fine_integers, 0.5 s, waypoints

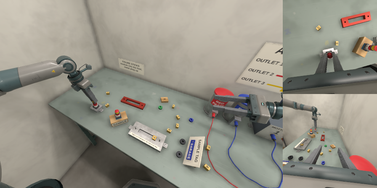R 537 -309 1034, 37 88 -31, 92 -39 0, 69. L 553 379 929, 6 -18 -98, -40 -90 14, 21. Base. Head 8 44. Camera 136 11 1435, 71 10 -70, 14 -99 0
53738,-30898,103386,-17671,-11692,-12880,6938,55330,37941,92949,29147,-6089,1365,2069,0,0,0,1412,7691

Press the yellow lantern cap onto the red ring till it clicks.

53713,-30889,103402,-17666,-11684,-12880,6938,54759,37829,92638,29307,-6176,2916,31,1,-1,4,1435,7678
